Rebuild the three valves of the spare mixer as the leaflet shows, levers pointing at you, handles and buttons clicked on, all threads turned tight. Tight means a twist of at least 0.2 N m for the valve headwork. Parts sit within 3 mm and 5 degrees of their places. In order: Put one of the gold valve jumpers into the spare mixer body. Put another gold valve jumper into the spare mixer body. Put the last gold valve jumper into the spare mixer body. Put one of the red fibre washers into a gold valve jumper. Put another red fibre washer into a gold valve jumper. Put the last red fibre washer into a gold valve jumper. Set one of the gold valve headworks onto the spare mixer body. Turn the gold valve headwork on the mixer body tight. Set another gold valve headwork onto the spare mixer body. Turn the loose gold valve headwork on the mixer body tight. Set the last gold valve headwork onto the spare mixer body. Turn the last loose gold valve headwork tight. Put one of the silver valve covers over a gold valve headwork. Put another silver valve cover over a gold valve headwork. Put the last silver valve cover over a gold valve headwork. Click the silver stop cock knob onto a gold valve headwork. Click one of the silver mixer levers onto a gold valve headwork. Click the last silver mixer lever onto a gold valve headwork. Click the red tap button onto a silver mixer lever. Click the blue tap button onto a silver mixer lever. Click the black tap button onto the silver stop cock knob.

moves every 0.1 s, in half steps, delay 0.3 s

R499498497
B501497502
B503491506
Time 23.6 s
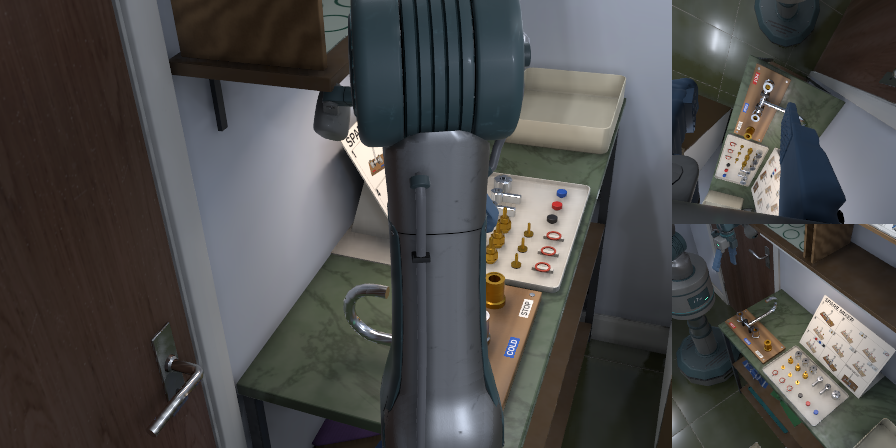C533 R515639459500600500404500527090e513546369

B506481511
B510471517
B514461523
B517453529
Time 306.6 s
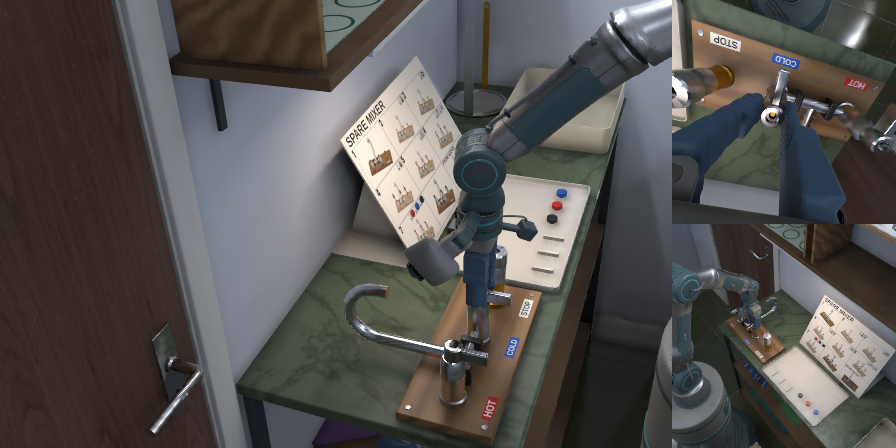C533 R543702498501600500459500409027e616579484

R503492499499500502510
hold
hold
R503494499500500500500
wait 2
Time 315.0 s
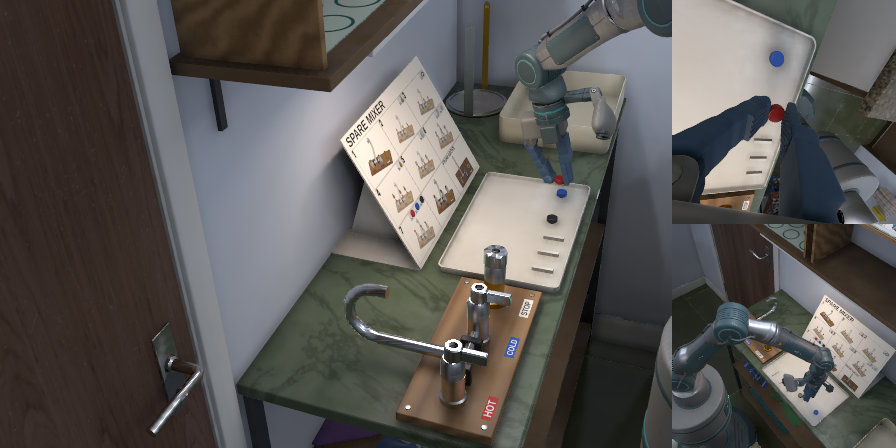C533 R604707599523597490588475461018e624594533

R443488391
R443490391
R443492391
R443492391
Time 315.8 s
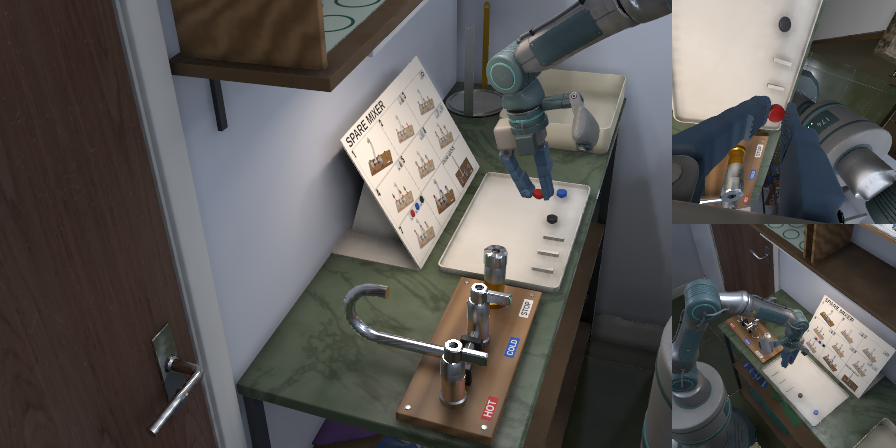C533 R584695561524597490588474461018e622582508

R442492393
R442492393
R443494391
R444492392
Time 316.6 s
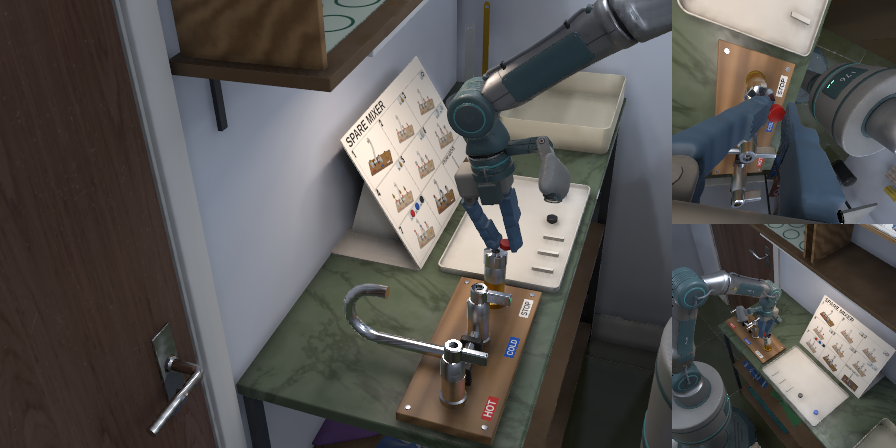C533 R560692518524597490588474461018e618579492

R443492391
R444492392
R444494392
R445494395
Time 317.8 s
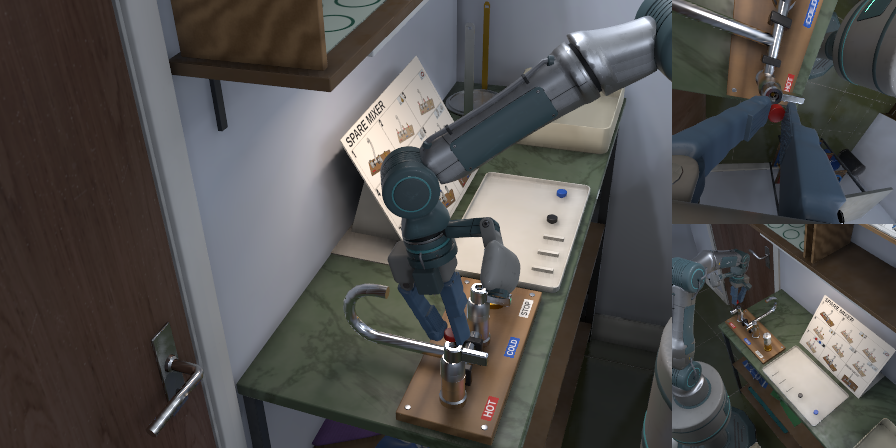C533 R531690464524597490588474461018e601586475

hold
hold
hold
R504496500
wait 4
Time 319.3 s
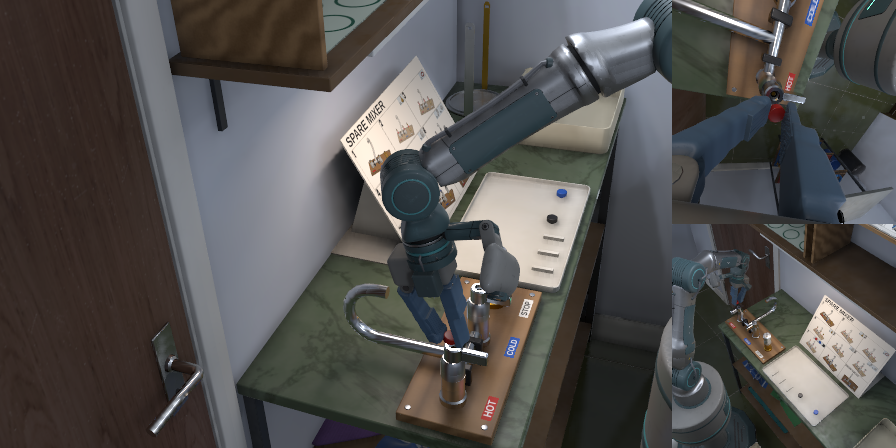C533 R531691464525596490588473461018e600586475

R505514503
R502514501
R503516499
R503516499
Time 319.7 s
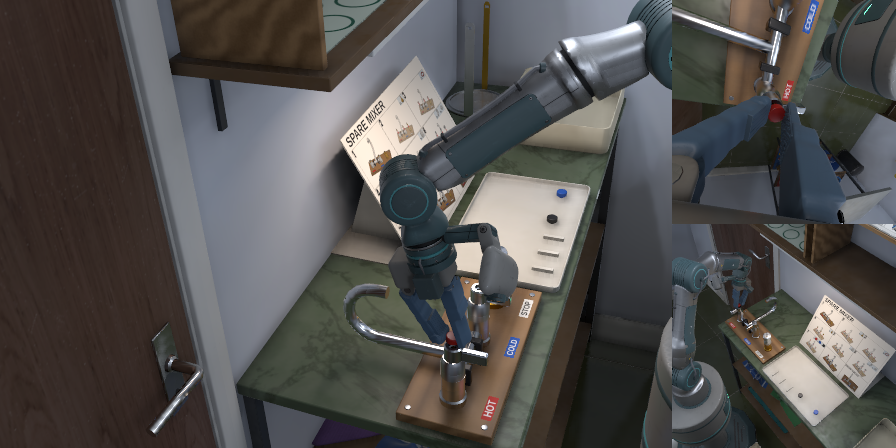C533 R532694467527596490587472460018e599587476

R503516499
hold
hold
R503508499
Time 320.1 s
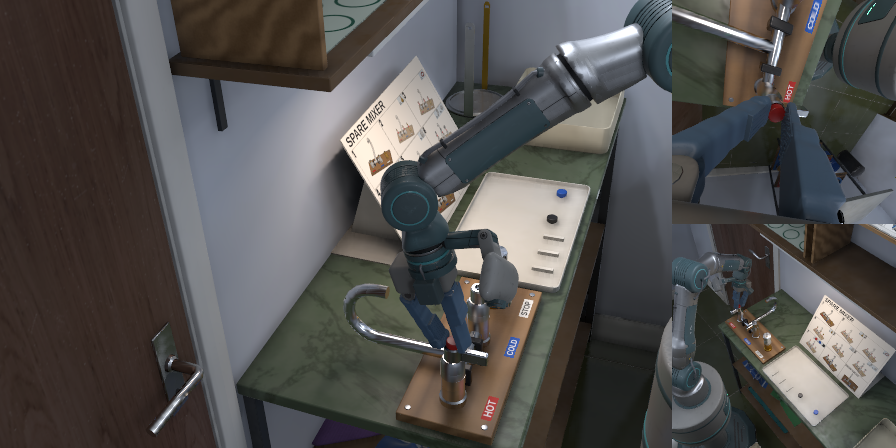C533 R532696467526596490587472460018e598588476

R504500500
R504496500
R503494499
hold
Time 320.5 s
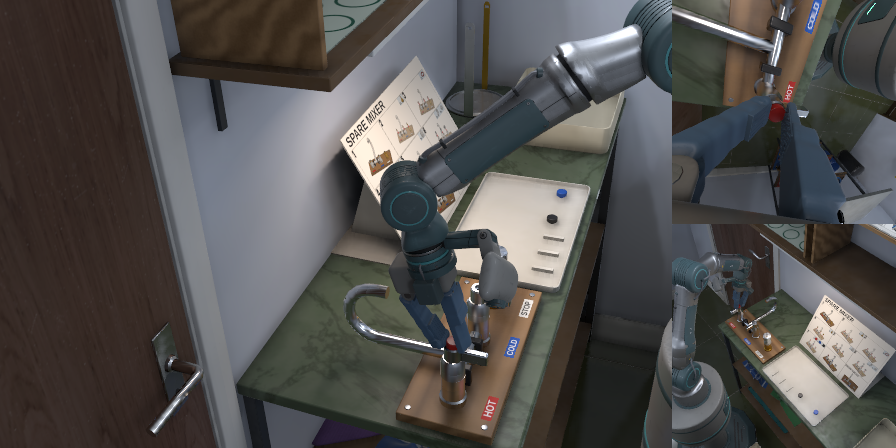C533 R532696467527596490587472460018e597588476

hold
R503494499500500500510
hold
hold
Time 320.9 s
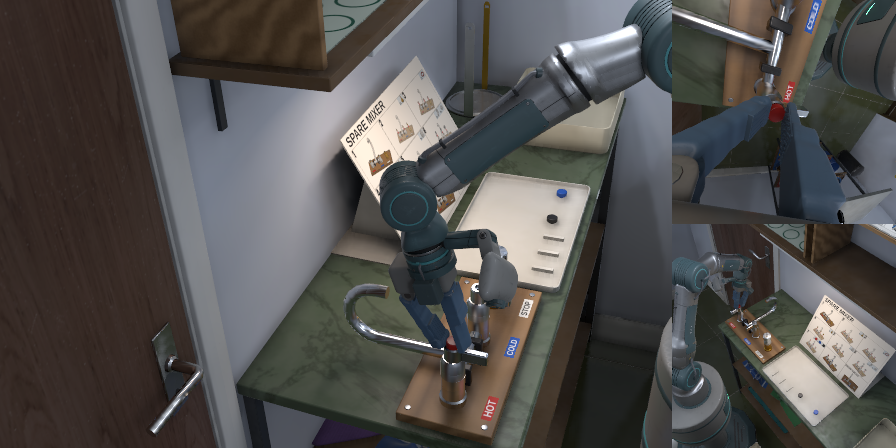C533 R532696467527596490587472460018e598588476

R502496501
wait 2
R504486500
R506474501
R511454510502504501500
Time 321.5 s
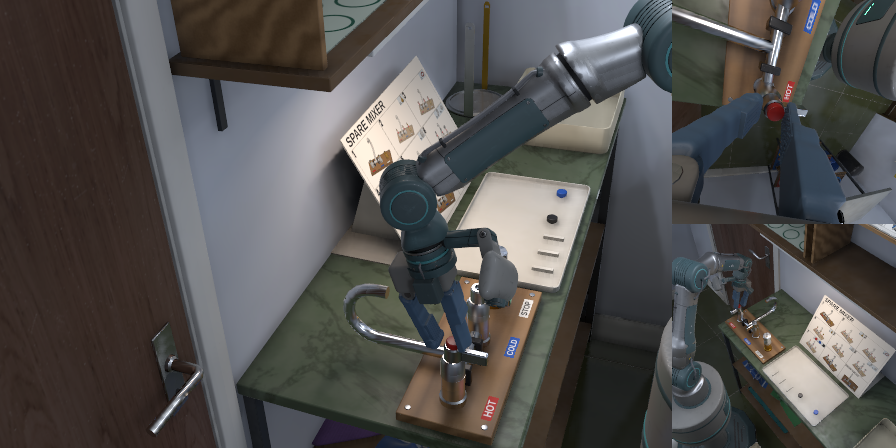C533 R532696467527596490587471460028e598588476

R517442524502508501500
R531450554499518502500
R546472583499526502500
R555496601500532500500
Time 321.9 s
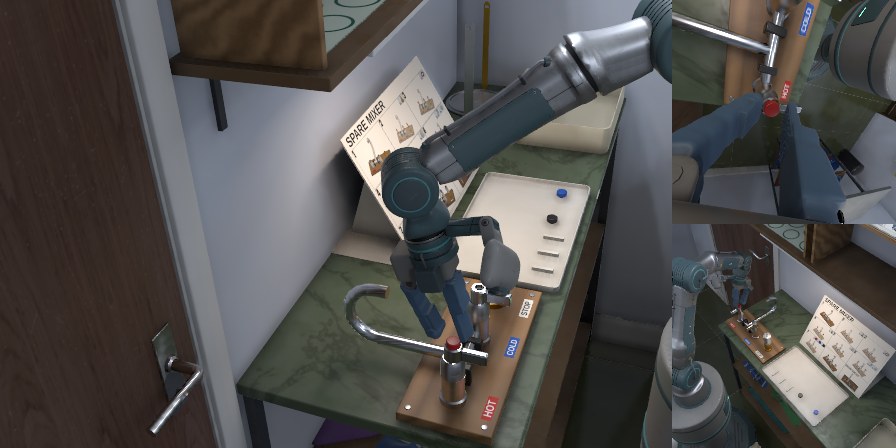C533 R533690468527596490587472459028e600586476

R556508604500532500500
R554516603500532500500
R556516604500532500500
R556518604503534499500
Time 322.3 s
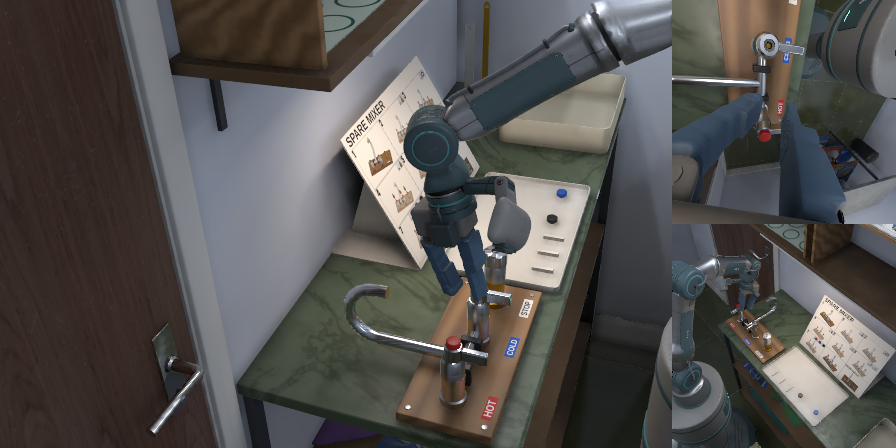C533 R542686485523596485578472444028e610582482

R557518605503534499500
R556518604502532501500
R555518605502532501500
R555518605503532499500
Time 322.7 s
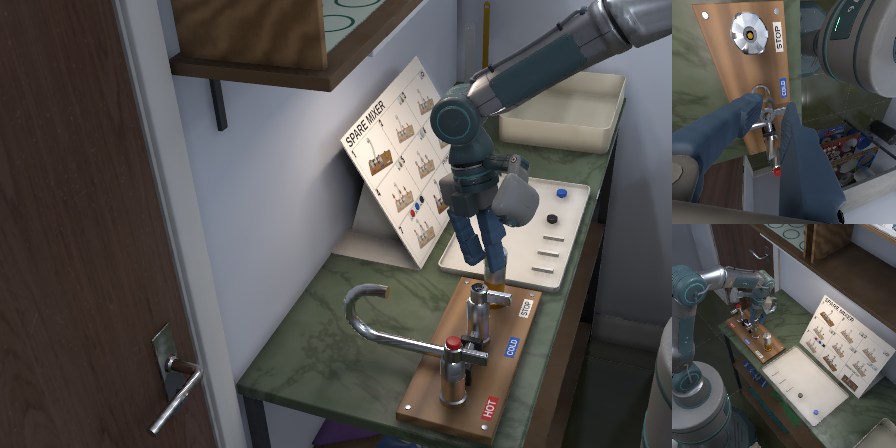C533 R552689506519596480563472428028e616580489

R555518605503532499500
R555518605503532499500
R555518605502532501500
R555518605502532501500
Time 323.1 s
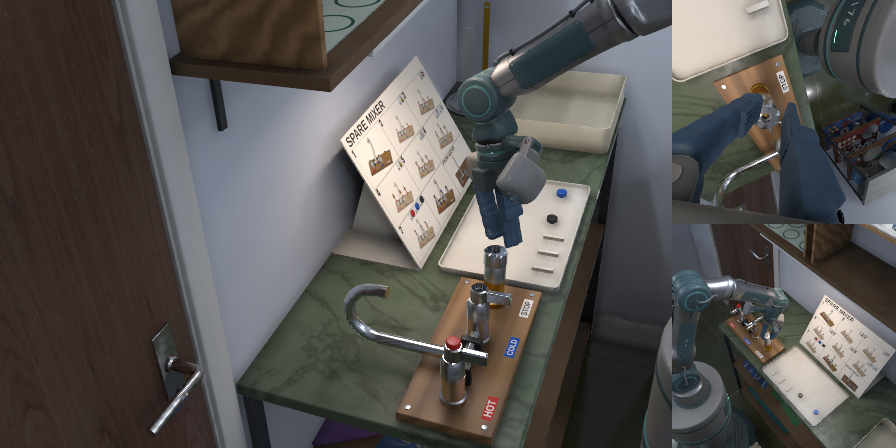C533 R563693526514596476545472415028e620580497

R555520605503532499500
R554520607504532500500
R554520607504532500500
R554518607503532499500
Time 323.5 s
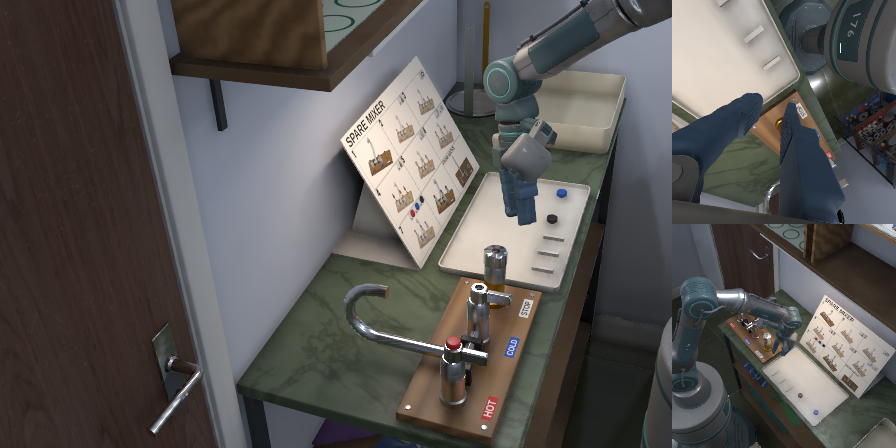C533 R574697548507596473525472407028e622581506

R555518605503532499500
R554518607503534499500
R553518605503534499500
R552520606503532499500
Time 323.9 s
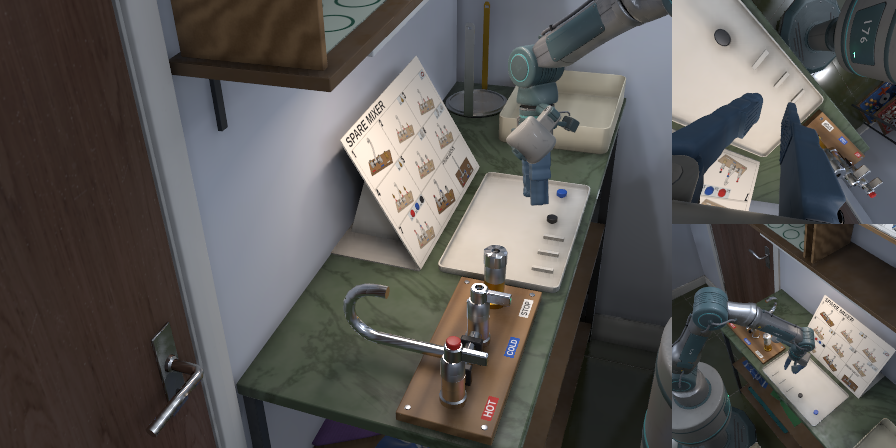C533 R584701569501596473504473404028e624585518

R552520606503532499500
R553522605503532499500
R548528600504530500500
R539538582504526502500
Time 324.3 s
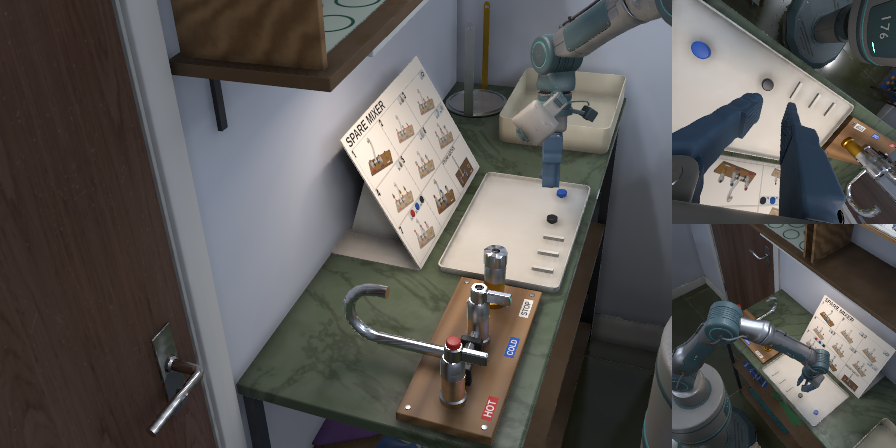C533 R595705590495596473482473405028e628591531

R529546559502520501500
R515542532
R504530513503504499500
R499514502
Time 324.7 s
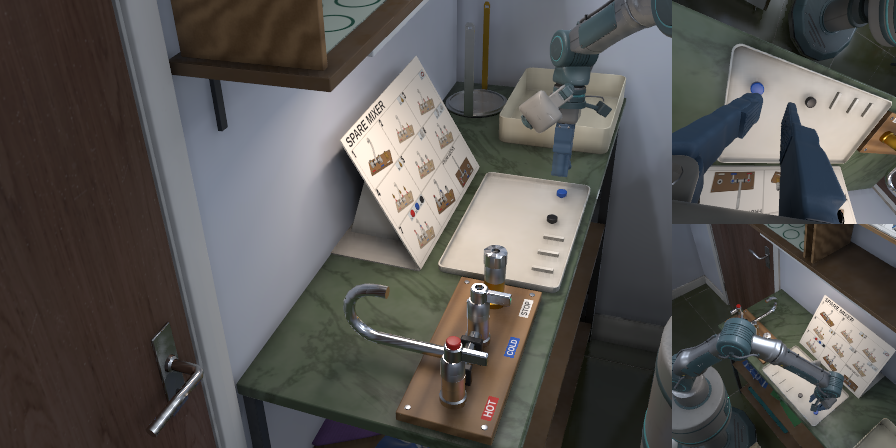C533 R604711609489596475463473411028e632600544

hold
hold
hold
hold
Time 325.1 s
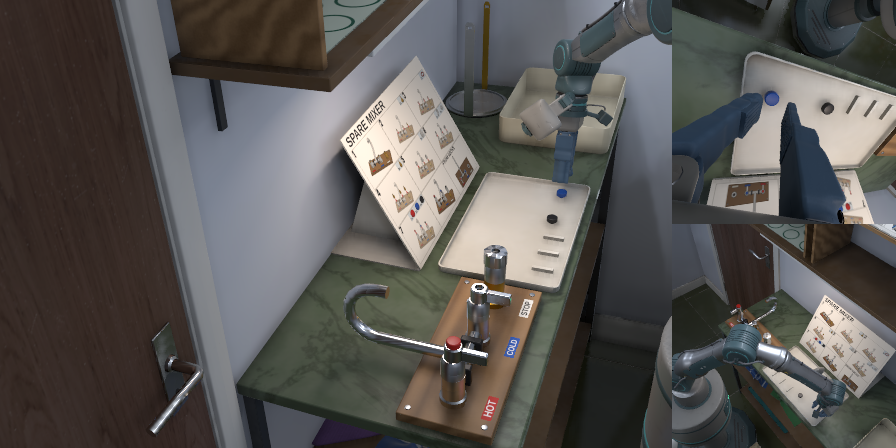C533 R605717612489597476460474412028e632604549

hold
R497498496
R496498496
hold
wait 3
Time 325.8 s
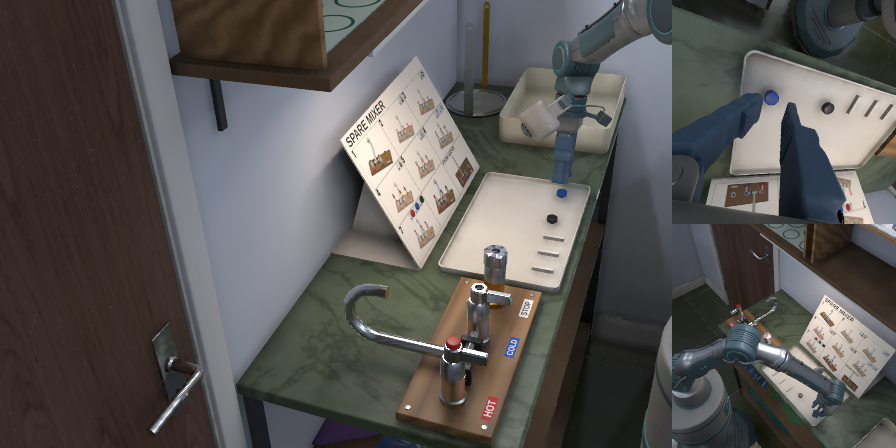C533 R605717612489597477460474412028e632604549

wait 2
R503504495
R506514492
R506522492
R505526494
R503524495
R502520496
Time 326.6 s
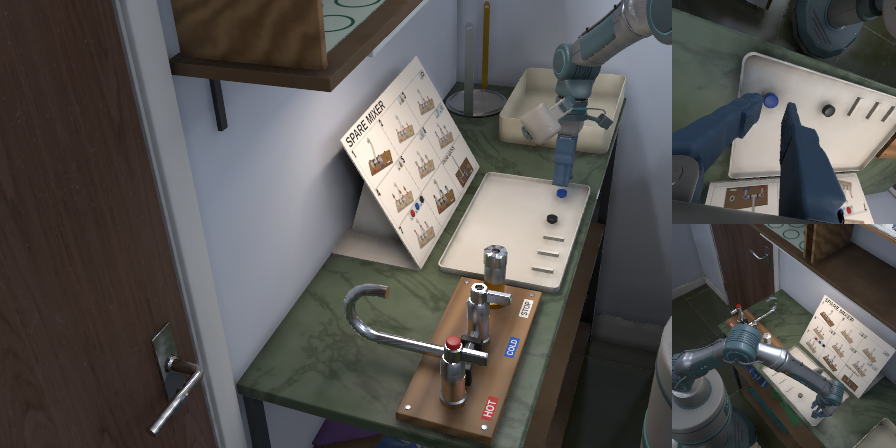C533 R606719611489597477460474412028e632605549

R501516498
R500514500
R500508500
hold
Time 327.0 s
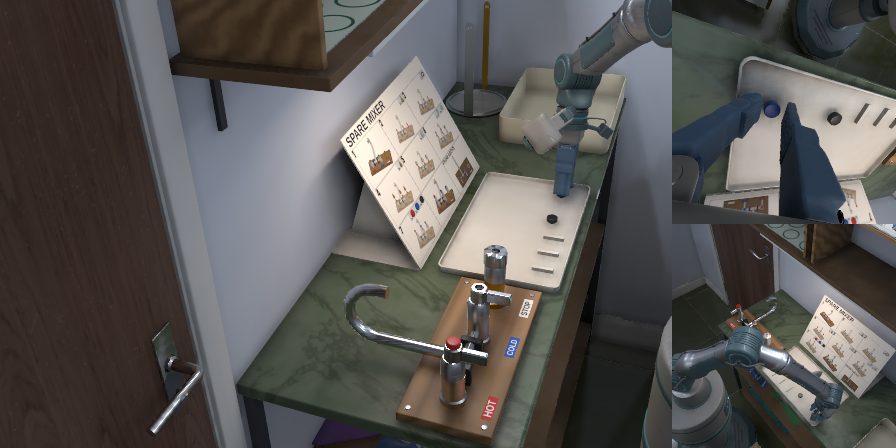C533 R606724611489597477460474412028e632606551

hold
R501498498500500500472
hold
R499498497
hold
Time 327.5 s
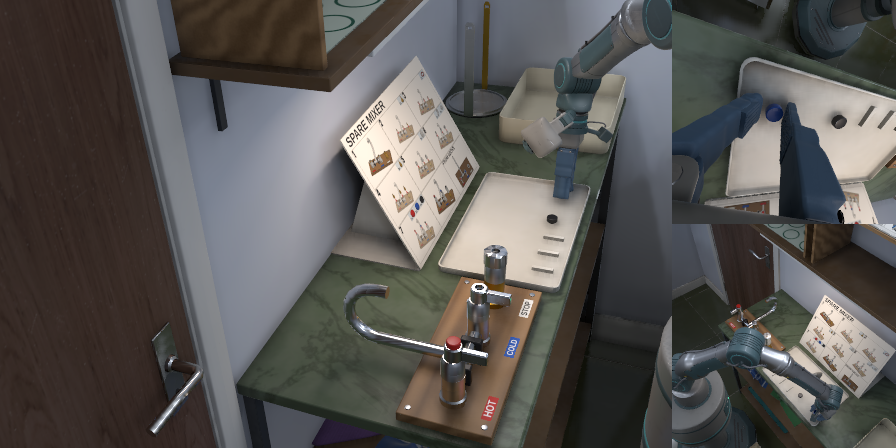C533 R606726611489597477460474412028e632608552

R499496497
hold
hold
hold
